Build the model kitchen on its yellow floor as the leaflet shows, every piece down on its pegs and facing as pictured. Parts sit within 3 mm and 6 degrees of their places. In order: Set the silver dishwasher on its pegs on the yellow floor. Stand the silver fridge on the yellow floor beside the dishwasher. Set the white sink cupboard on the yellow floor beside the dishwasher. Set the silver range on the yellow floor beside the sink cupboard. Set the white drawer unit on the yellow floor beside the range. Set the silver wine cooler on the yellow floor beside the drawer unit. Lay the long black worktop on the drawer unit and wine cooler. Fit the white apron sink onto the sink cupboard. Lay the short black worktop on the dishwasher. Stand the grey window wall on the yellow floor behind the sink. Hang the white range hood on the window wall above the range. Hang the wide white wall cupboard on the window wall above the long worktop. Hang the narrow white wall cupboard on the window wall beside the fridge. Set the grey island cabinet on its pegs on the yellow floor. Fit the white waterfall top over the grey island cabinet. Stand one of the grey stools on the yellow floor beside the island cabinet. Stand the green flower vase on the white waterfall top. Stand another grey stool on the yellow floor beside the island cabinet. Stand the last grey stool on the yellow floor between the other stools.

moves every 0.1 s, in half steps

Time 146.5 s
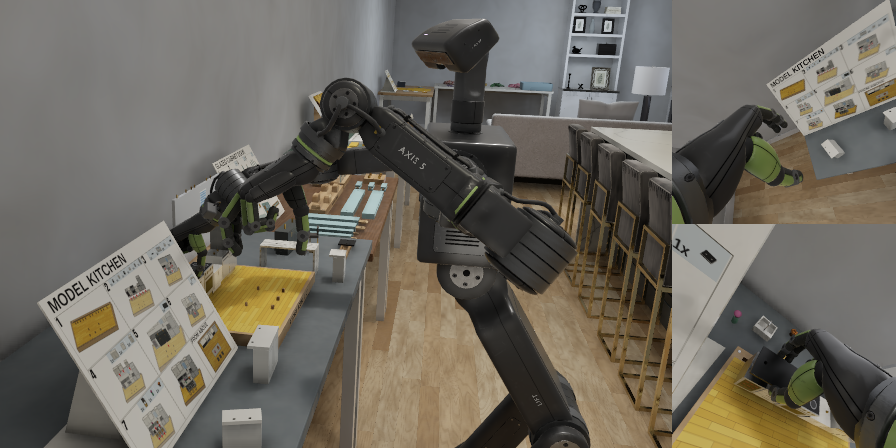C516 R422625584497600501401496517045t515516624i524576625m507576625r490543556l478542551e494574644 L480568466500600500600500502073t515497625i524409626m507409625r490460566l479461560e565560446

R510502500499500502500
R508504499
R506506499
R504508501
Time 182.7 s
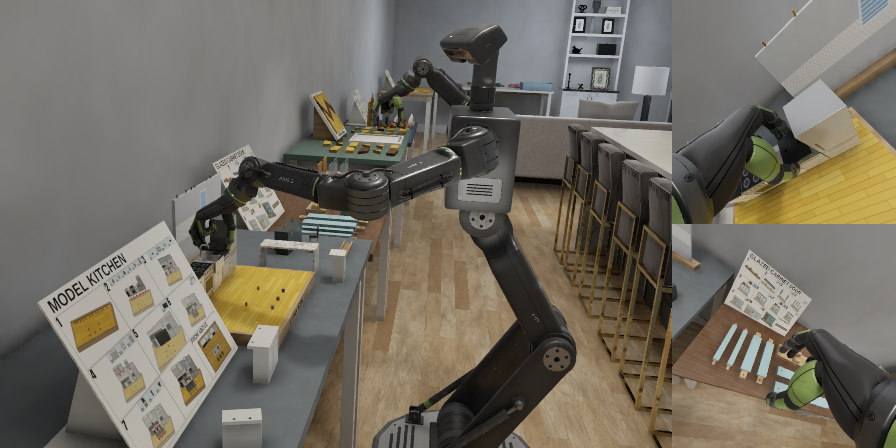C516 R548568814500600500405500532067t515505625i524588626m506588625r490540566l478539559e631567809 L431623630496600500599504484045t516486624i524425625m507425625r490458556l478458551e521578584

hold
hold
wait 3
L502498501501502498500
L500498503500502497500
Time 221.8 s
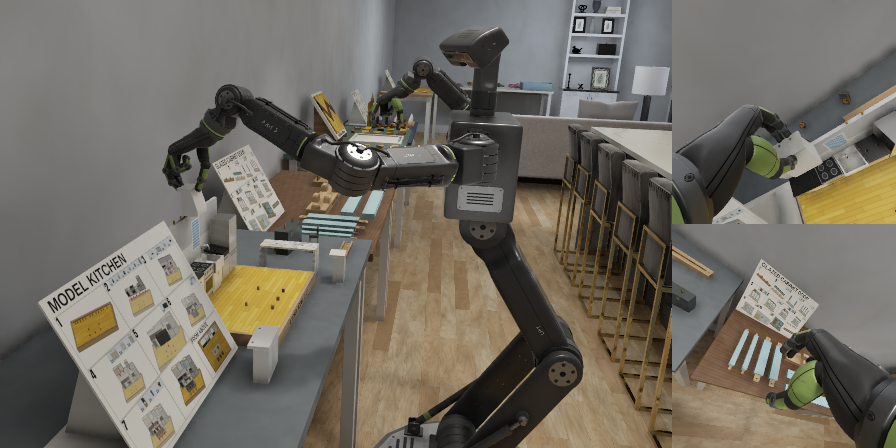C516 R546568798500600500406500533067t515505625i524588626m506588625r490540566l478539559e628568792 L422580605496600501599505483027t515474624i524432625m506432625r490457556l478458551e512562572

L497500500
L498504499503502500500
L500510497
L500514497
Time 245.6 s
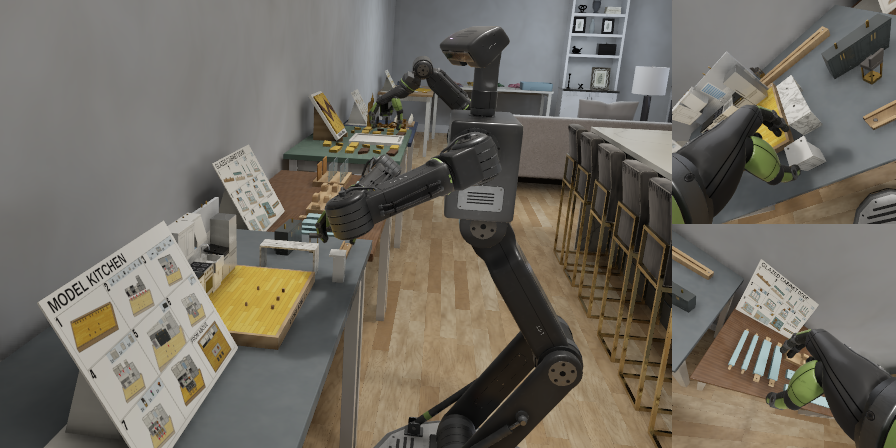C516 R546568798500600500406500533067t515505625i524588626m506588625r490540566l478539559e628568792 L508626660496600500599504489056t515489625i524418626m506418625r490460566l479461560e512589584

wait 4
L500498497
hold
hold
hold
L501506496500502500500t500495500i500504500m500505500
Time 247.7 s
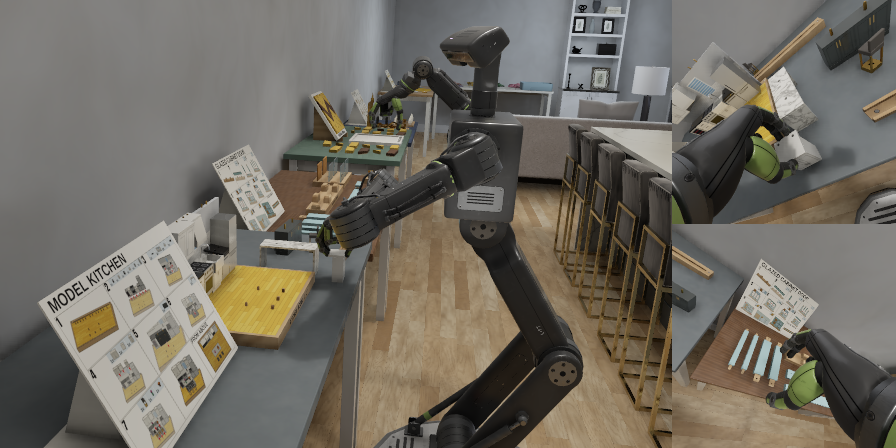C516 R546568798500600500406500533067t515505625i524588626m506588625r490540566l478539559e628568792 L507634660496600500599504487036t515480624i524429625m506429625r490460563l479461557e514593582

Lr500500497l501499497
Lr500500497
Lr500500497l500500498
Lr500500497l500500498
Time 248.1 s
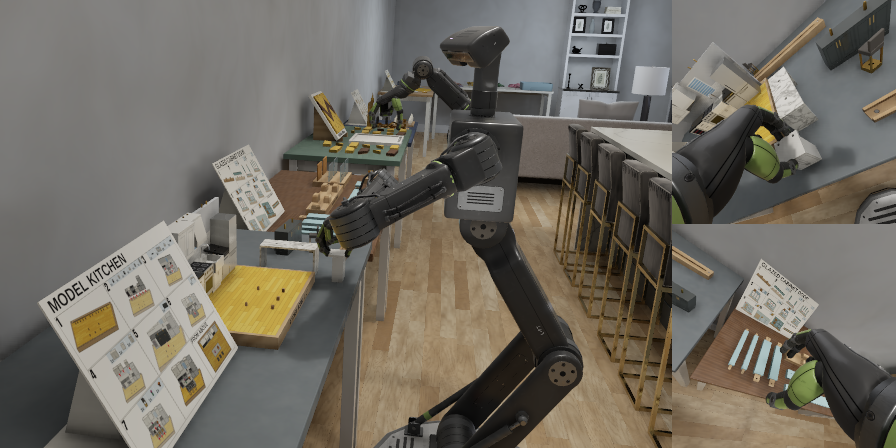C516 R546568798500600500406500533067t515505625i524588626m506588625r490540566l478539559e628568792 L507634660496600500599504487036t515480624i524429625m506429625r490460560l479460554e514593582

hold
Lr500499498l500499498
L501496498
L501490498
L501482498r499499499l500499499
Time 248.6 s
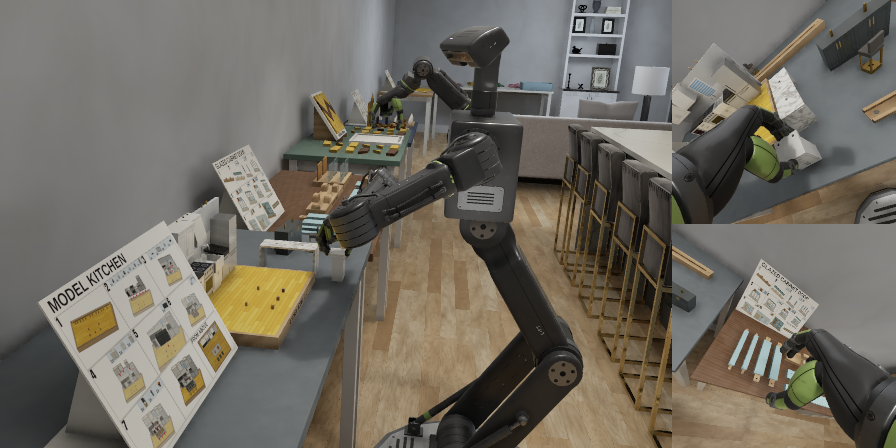C516 R546568798500600500406500533067t515505625i524588626m506588625r490540566l478539559e628568792 L507634660496600500599504487036t515480624i524429625m506429625r491459557l479459552e514593582

L501464498
L500444497e484472506
L493426495r500499499l500500499e479454505
L486416492e475426497
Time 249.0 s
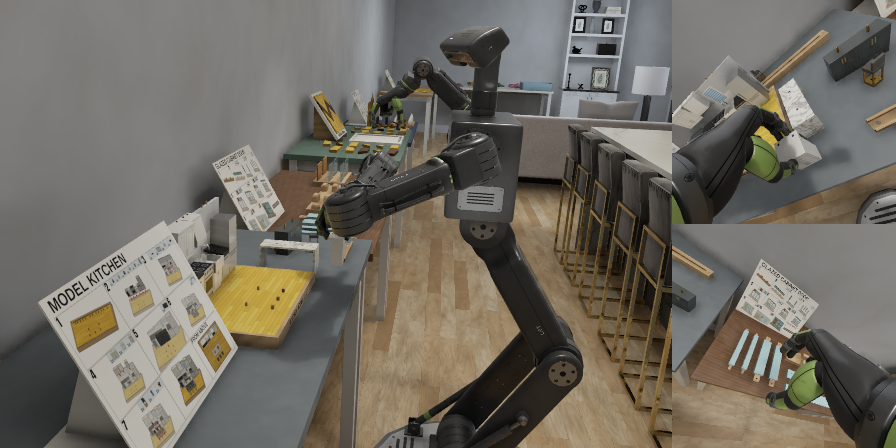C516 R546568798500600500406500533067t515505625i524588626m506588625r490540566l478539559e628568792 L506623660496600501599504487036t515480624i524429625m506429625r490458556l478458551e511587583

L466418486e480402479
L443428477e497418462
L420436468e512446452
L404444463502502501500e519464455
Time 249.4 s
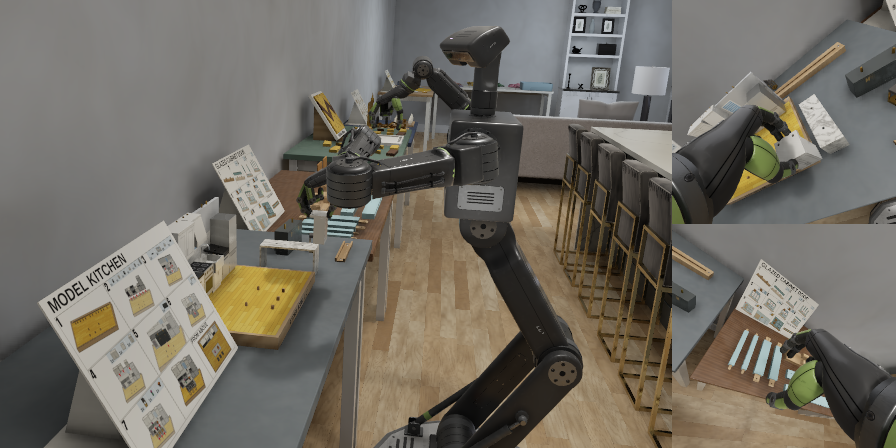C516 R546568798500600500406500533067t515505625i524588626m506588625r490540566l478539559e628568792 L491605655496600500599504487036t515480624i524429625m506429625r490458556l478458551e510570576

L395448458e520472458
L394448460e513480475
L392448459500502500500e508488486
L395450461
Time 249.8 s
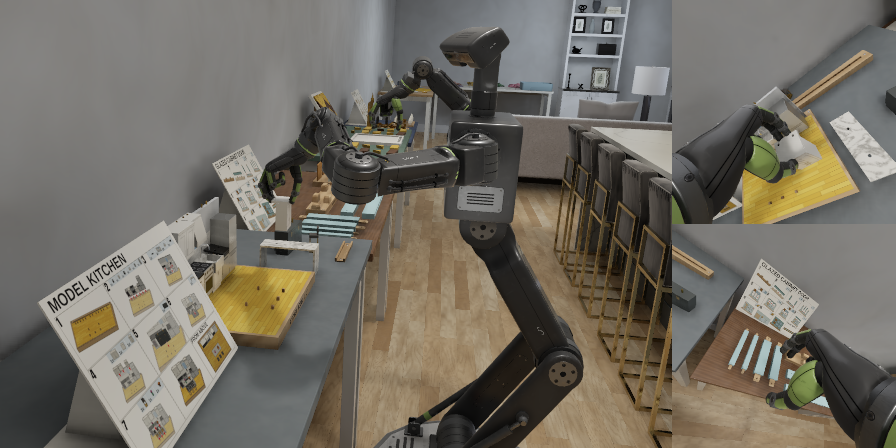C516 R546569798500600500406500533067t515505625i524588626m506588625r490540566l478539559e628568792 L470596647497600501599503486036t515480624i524429625m506429625r490458556l478458551e513566570

L394448460500502503500
L397450460
L397450460
L398454461500502503500
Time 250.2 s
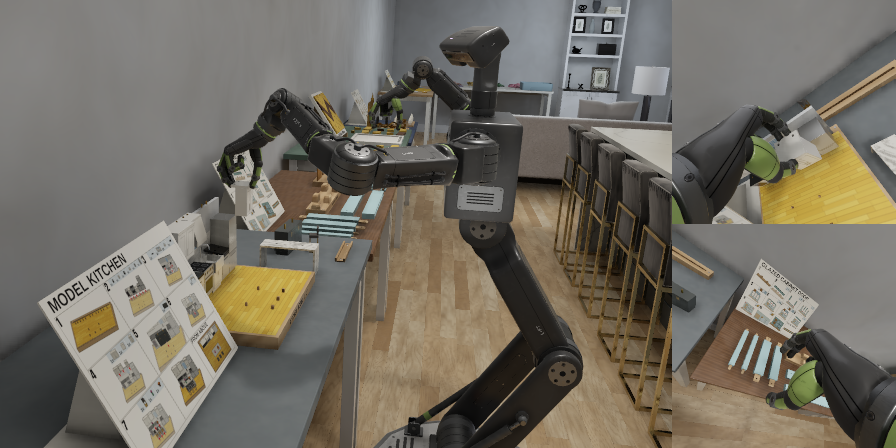C516 R546568798500600500406500533067t515505625i524588626m506588625r490540566l478539559e628568792 L444583638496600501599504485036t515480624i524429625m506429625r490458556l478458551e512562572

L412472465
L431494474
L454522482t503478495r500499500
L475544490e496516502
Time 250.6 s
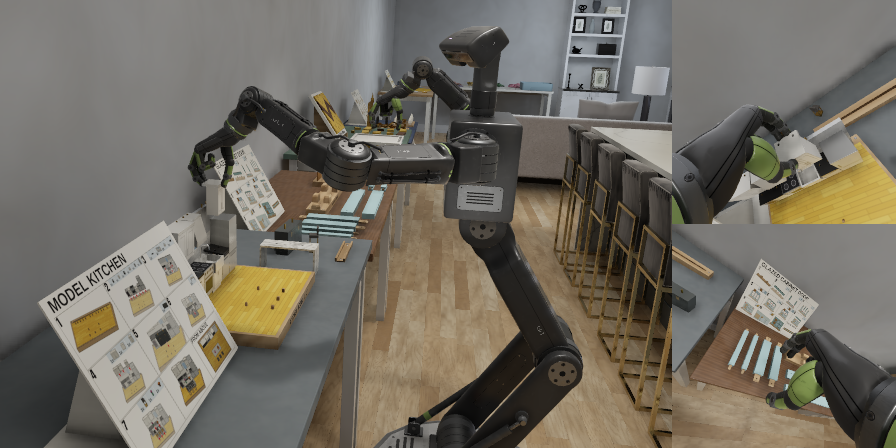C516 R546568798500600500406500533067t515505625i524588626m506588625r490540566l478539559e628568792 L430583633496600501599504484036t515480624i524429625m506429625r490458556l478458551e509561578

L492550494499500502500e502516494
L501542496
L504528498
L503512500
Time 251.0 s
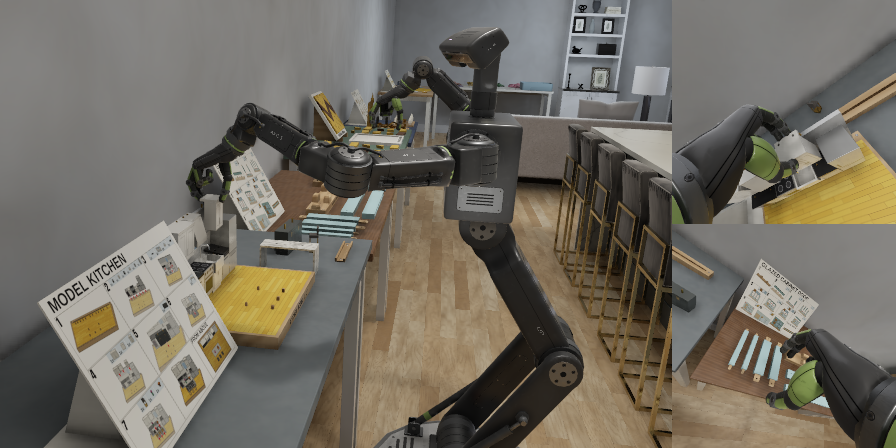C516 R546568798500600500406500533067t515505625i524588626m506588625r490540566l478539559e628568792 L429593633495600501599505484036t515480624i524429625m506429625r490457556l478458551e510564576

hold
hold
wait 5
L501498498
L498498499500500497500
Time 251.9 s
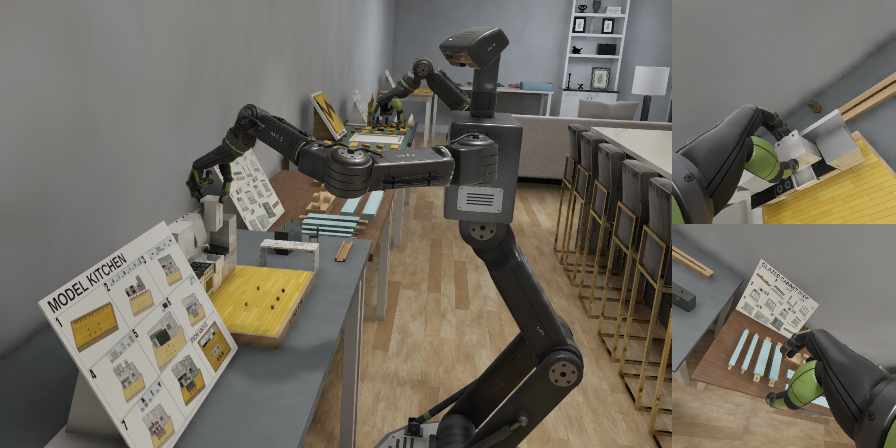C516 R546568798500600500406500533067t515505625i524588626m506588625r490540566l478539559e628568792 L429593633495600501599505484036t515480624i524429625m506429625r490457556l478458551e510564577

L496498502
L495500504498500496500
L495502504498500496500
L496502502500500497500
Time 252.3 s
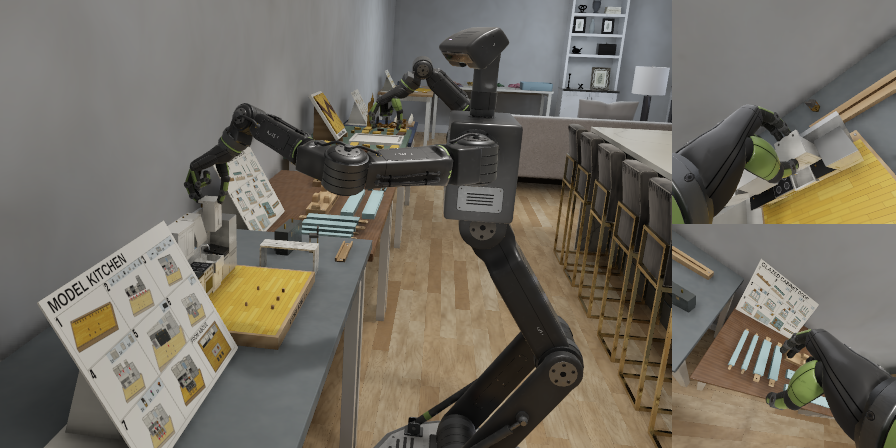C516 R546568798500600500406500533067t515505625i524588626m506588625r490540566l478539559e628568792 L428594634498600500599502484036t515480624i524429625m506429625r490457556l478458551e508564580

L500504497
L502506497
L502506497
L501506498
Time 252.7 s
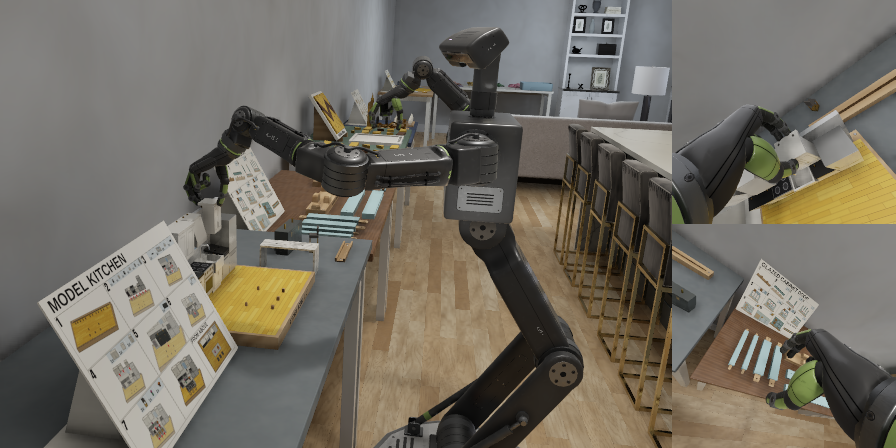C516 R546568798500600500406500533067t515505625i524588626m506588625r490540566l478539559e628568792 L427595634499600500599501484036t516480624i524429625m506429625r490457556l478458551e508564580

hold
hold
L502498497
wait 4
L502500497
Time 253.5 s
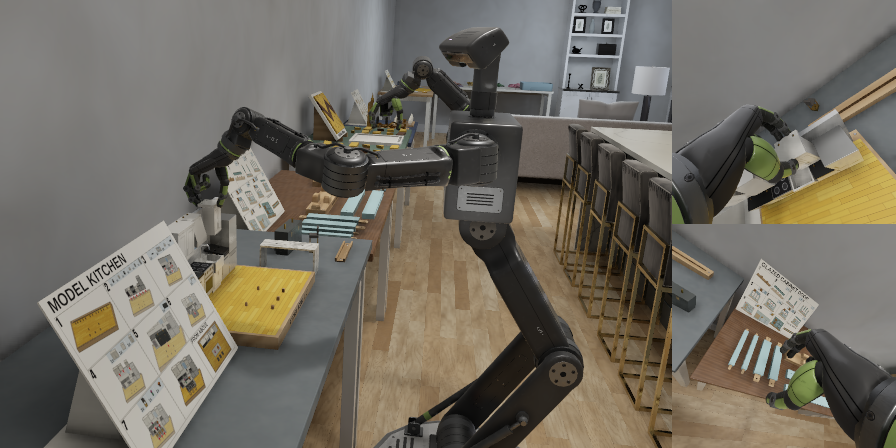C516 R546568798500600500406500533067t515505625i524588626m506588625r490540566l478539559e628568792 L427596634499600500599501484036t516480624i524429625m506429625r490457556l478458551e508565580

L504504498500500503500
L504504498
L502502497500500503500
L502500497
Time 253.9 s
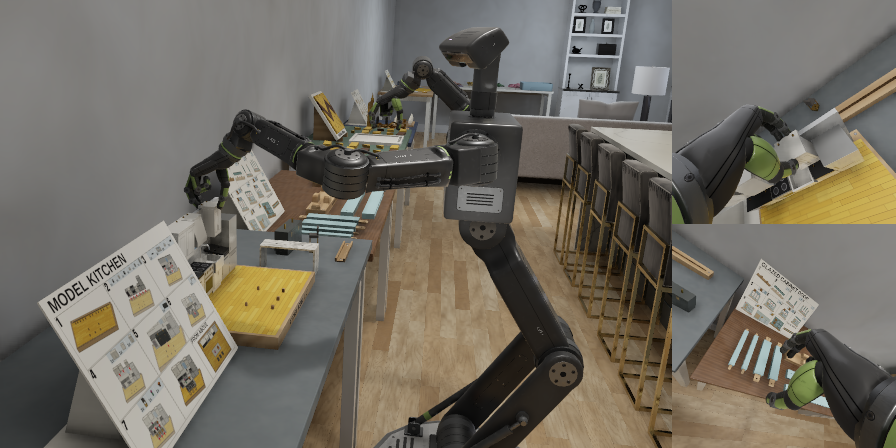C516 R546568798500600500406500533067t515505625i524588626m506588625r490540566l478539559e628568792 L427597634497600500599503484036t516480624i524429625m506429625r490457556l478458551e509566579

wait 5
L502500497
hold
hold
Lt500489498i499506499m500505498
Lt499500500i500501500m500501500
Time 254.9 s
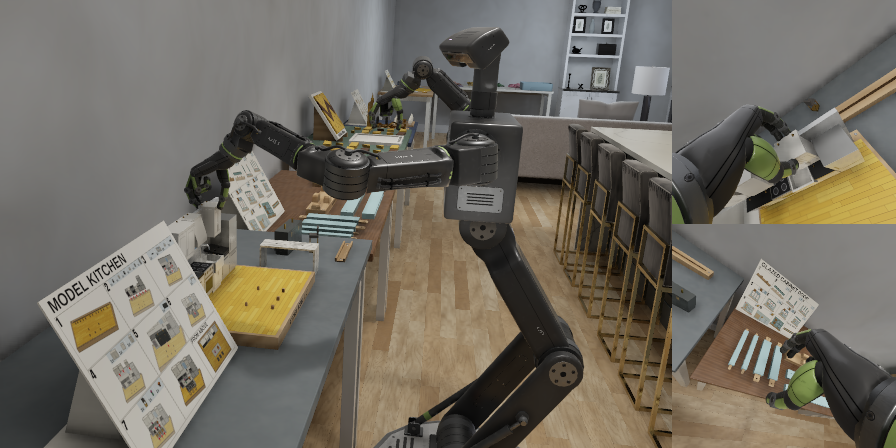C516 R546568798500600500406500533067t515505625i524588626m506588625r490540566l478539559e628568792 L427597634497600500599503484036t516481624i524429625m506429625r490457556l478458551e509566579

Lt500502500i500498500m500498500
Lt500504500i500496500m500496500
Lt500507500i500490500m500490500r500501502l500501501
Lt500507500i500491500m500491500r500503503l501503503
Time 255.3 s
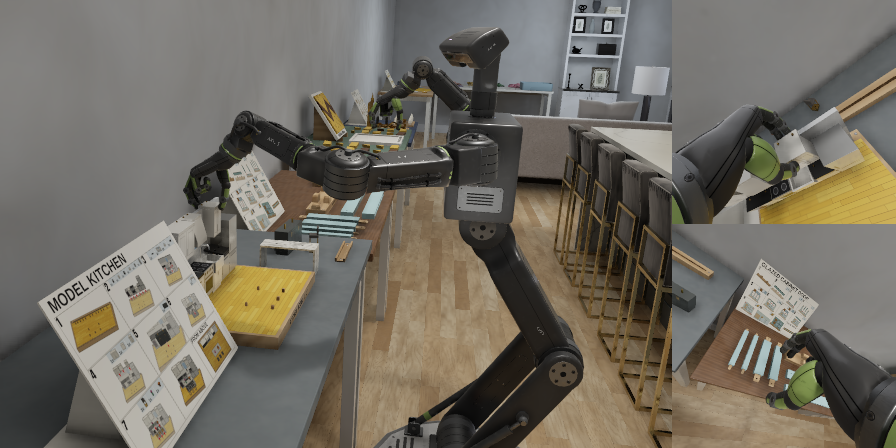C516 R546568798500600500406500533067t515505625i524588626m506588625r490540566l478539559e628568792 L427598634497600500599503484043t515484624i524426625m507426625r490457556l478458551e509566579

Lt500503500r500501505l501502505
Lr500501503
Li499500500r500500502l500500502
Lr500500502l500499503
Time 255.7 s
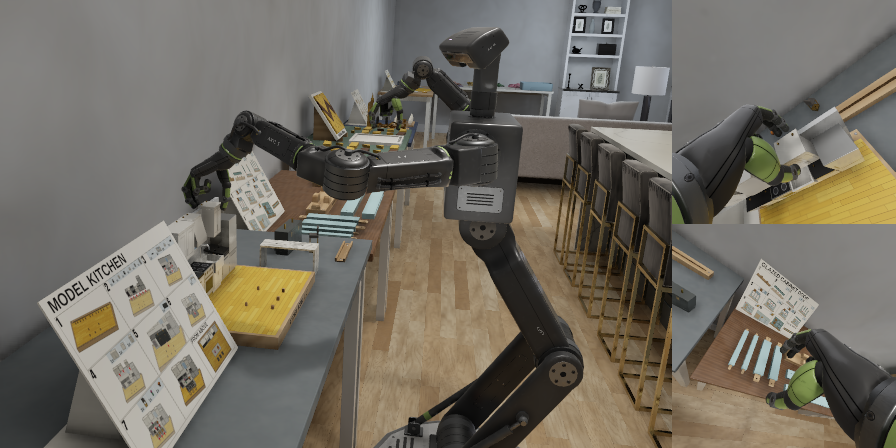C516 R546568798500600500406500533067t515505625i524588626m506588625r490540566l478539559e628568792 L428598634497600500599503484055t515488624i524419625m507418625r490459561l478461556e509566579

Lr500500502
Lr500500502
Lr500500502l500500502
L503496500t500512500i500488500m500488500r500500502
L504490498502500501500t500522499i500480500m500476500r500500502
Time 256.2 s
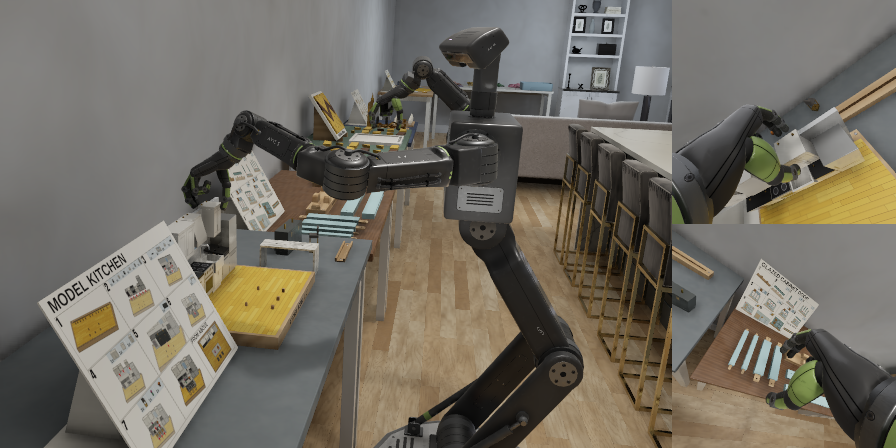C516 R546568798500600500406500533067t515505625i524588626m506588625r490540566l478539559e628568792 L428597634497600500599503484059t515490624i523416626m507416625r490459564l478460559e509566579

L512482496501500508500t500521499i500481500m500478500l501501501
L526476494503498517500t500514499r500501501
L546474490505496528500t500505499i500494499r500501501
L565474487507496539500
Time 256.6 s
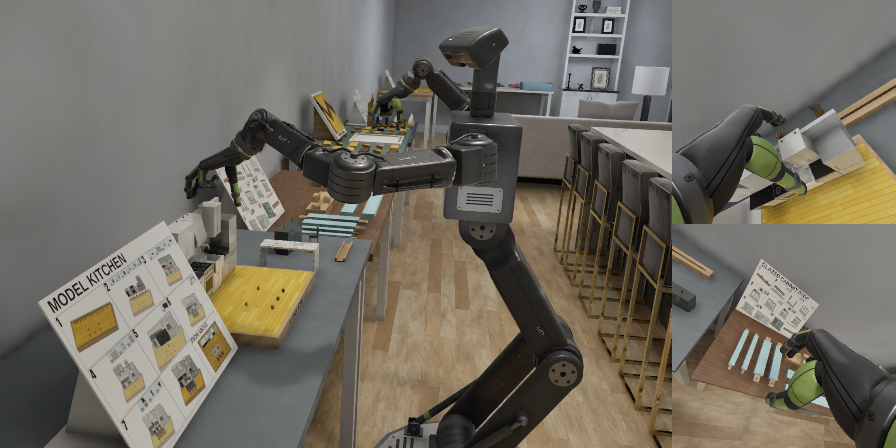C516 R546568798500600500406500533067t515505625i524588626m506588625r490540566l478539559e628568792 L432593633484599502598516485096t515512623i524397625m507394625r490460566l479461560e513567571

L577482488507496546500
L579494492507496546500
L568516494507498539500
L547540496505500528500
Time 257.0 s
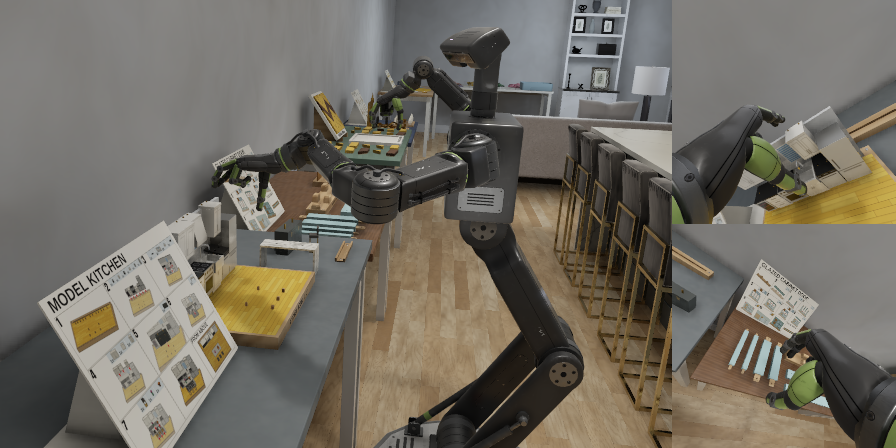C516 R546568797500600500406500533067t515505625i524588626m506588625r490540566l478539559e628568792 L446591632455589505589545489096t515512623i523396625m507394625r490460566l479461560e524573557

L528562498501500516500e523530484
L513580499e513528495
L504588498500500503500
L501592498
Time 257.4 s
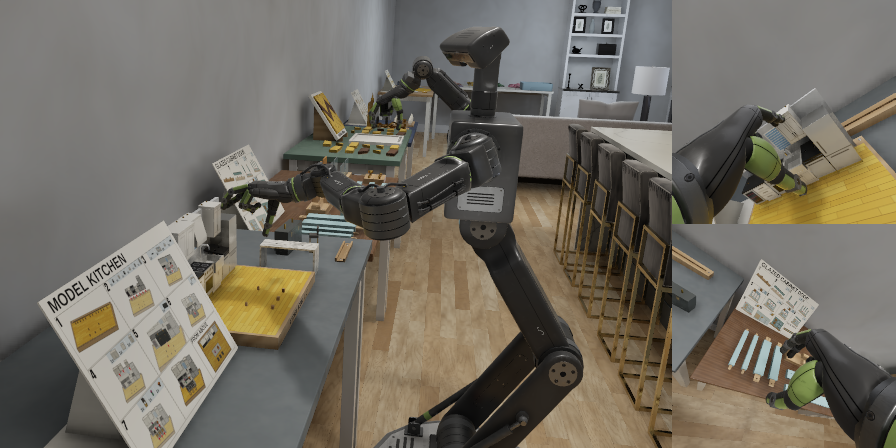C516 R546568798500600500406500533067t515505625i524588626m506588625r490540566l478539559e628568792 L450608631446584506583555490096t515512623i523396625m507394625r490460566l479461560e528581555

L501586498
L501574498
L501558498
L502538497e501510506
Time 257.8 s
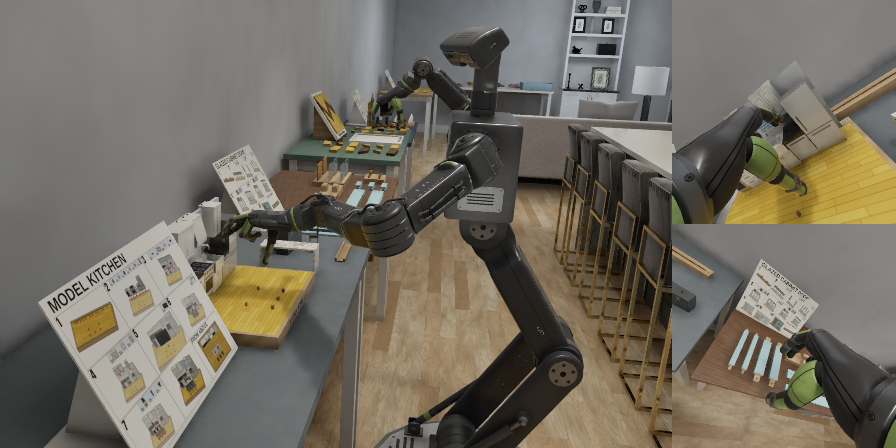C516 R546568798500600500406500533067t515505625i524588626m506588625r490540566l478539559e628568792 L450625631446584506583555491096t515512623i523396625m507394625r490460566l479461560e530589556

L503520500
hold
hold
hold
hold
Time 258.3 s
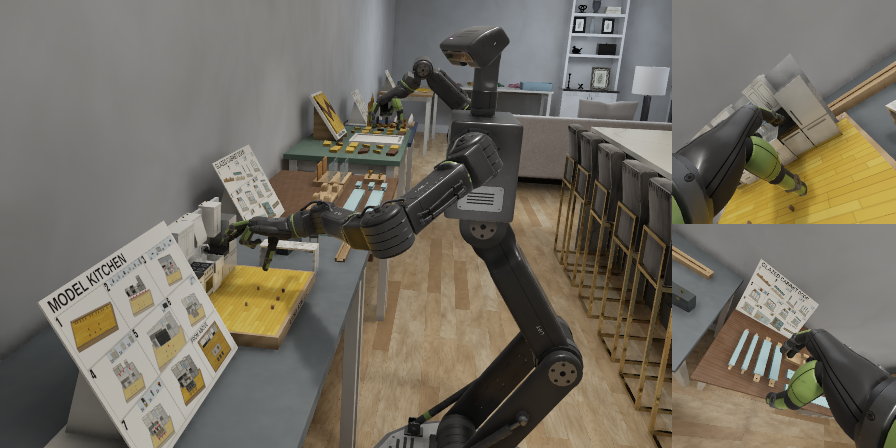C516 R546568798500600500406500533067t515505625i524588626m506588625r490540566l478539559e628568792 L450628632446584506583555490096t515512623i523396625m507394625r490460566l479461560e530589557

hold
L500496497
hold
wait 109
L498500499
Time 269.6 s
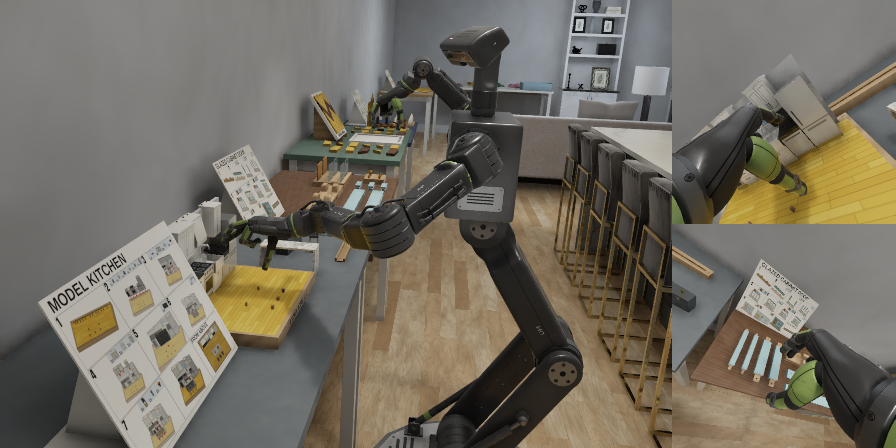C516 R546568798500600500406500533067t515505625i524588626m506588625r490540566l478539559e628568792 L450627632446584506583555490096t515512623i523396625m507394625r490460566l479461560e530589557

L493504500
L484508501
L482510502
L482510502
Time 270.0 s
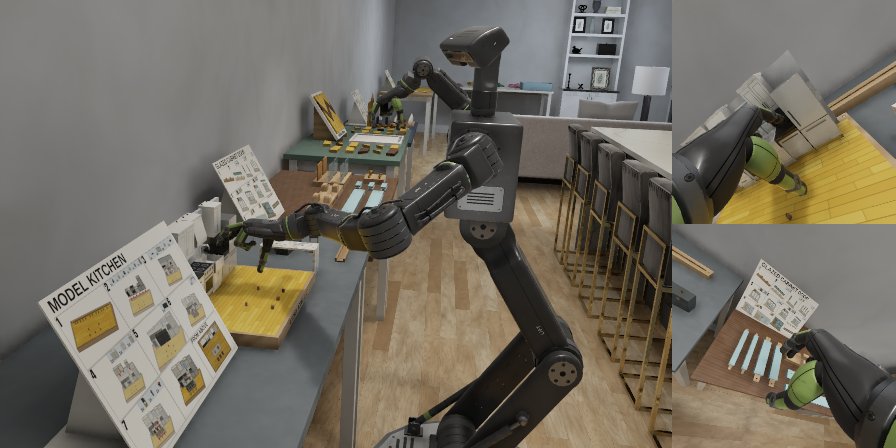C516 R546568798500600500406500533067t515505625i524588626m506588625r490540566l478539559e628568792 L446630632446584506583555490096t515512623i523396625m507394625r490460566l479461560e528590558

L487510501
L493508500
L497506498
L501502496
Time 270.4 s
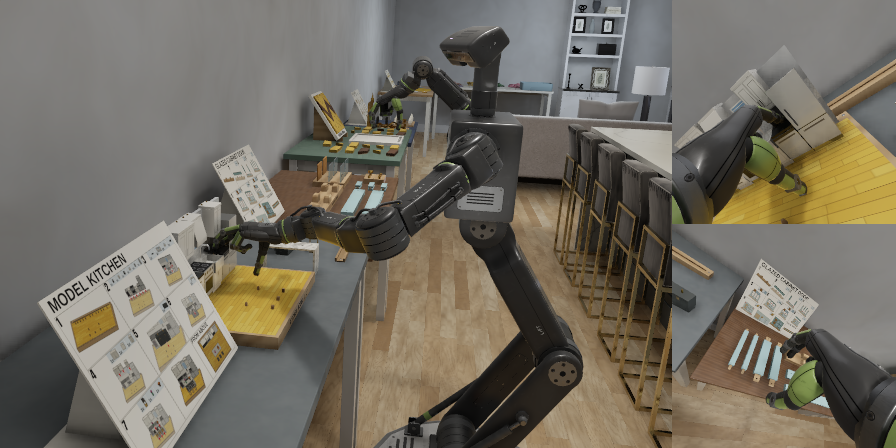C516 R546568798500600500406500533067t515505625i524588626m506588625r490540566l478539559e628568792 L445631633446584506583555490096t515512623i523396625m507394625r490460566l479461560e528591560

L501500496
L501500496
L501500496
L502500494
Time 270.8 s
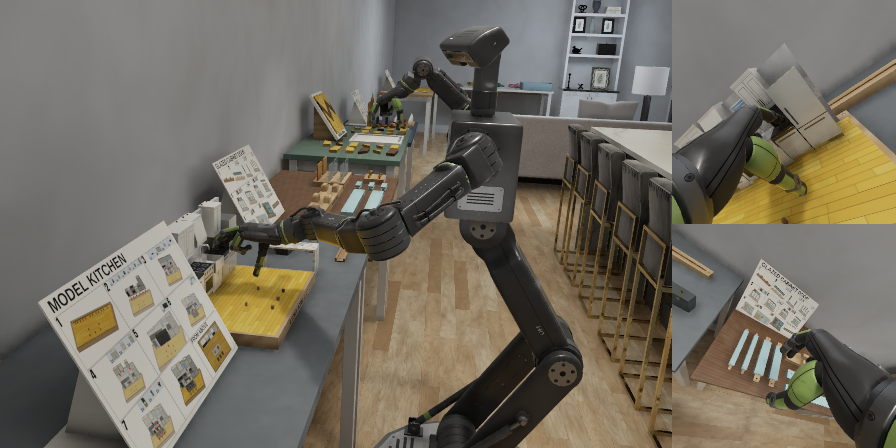C516 R546568798500600500406500533067t515505625i524588626m506588625r490540566l478539559e628568792 L444632632446584506583555490096t515512623i523396625m507394625r490460566l479461560e528591560

hold
hold
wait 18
L505494496
L511490495
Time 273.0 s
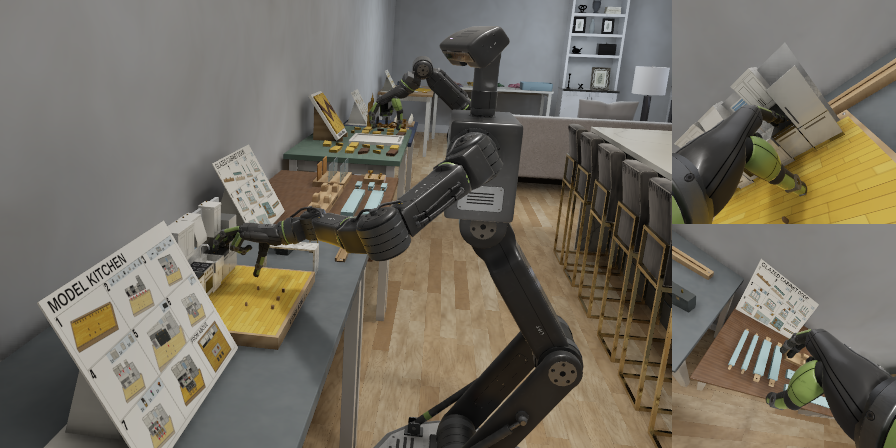C516 R546568798500600500406500533067t515505625i524588626m506588625r490540566l478539559e628568792 L445632632446584506583555490096t515512623i523396625m507394625r490460566l479461560e528591559

L521482495
L532474493
L539464493
L543460491
